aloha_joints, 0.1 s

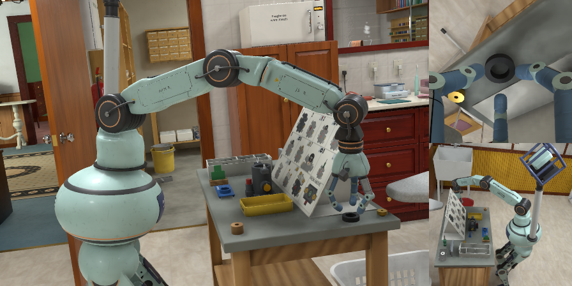R joints 32 61 50 9 65 -151, 557 -344 39, 0 8 -100, -42 90 7, 42, tips 0 -30 145, 25 14 145, -25 15 145. Torso joints 278. Base. Camera 99 -1384 449, 11 97 -19, 99 -13 -9
[0.562, 1.061, 0.869, 0.154, 1.139, -2.633, 0.30, 0.000, -0.030, 0.145, 0.025, 0.014, 0.145, -0.025, 0.015, 0.145, 0.278, 0.000, 0.000, 0.000]

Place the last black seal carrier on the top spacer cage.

[0.561, 1.081, 0.869, 0.156, 1.119, -2.636, 0.31, 0.000, -0.033, 0.147, 0.029, 0.016, 0.147, -0.029, 0.017, 0.147, 0.278, 0.000, 0.000, 0.000]
